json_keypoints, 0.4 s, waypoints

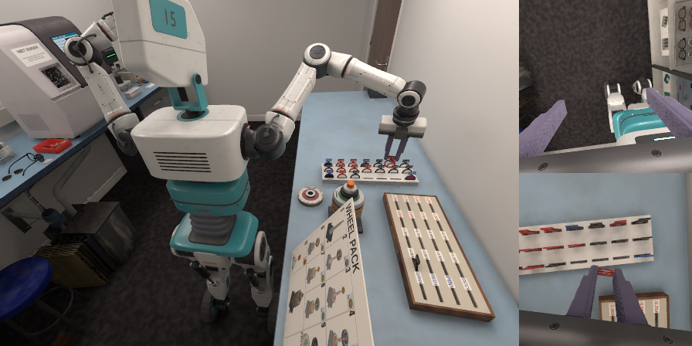R 232 -658 146, 19 -5 -98, -21 -98 1, 25. L 335 163 433, 0 0 -100, 0 -100 0, 128. Base. Camera -566 -377 700, 75 22 -62, 20 -97 -11
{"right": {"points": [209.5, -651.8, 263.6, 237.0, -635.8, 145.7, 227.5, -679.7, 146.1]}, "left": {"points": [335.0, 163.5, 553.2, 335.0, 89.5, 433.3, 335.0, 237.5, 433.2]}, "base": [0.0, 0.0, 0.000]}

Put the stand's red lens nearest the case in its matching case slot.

{"right": {"points": [160.2, -674.4, 278.4, 184.8, -681.5, 160.7, 172.1, -696.9, 160.7]}, "left": {"points": [335.2, 163.4, 553.2, 335.1, 89.3, 433.3, 335.1, 237.3, 433.2]}, "base": [-0.1, -0.1, 0.000]}
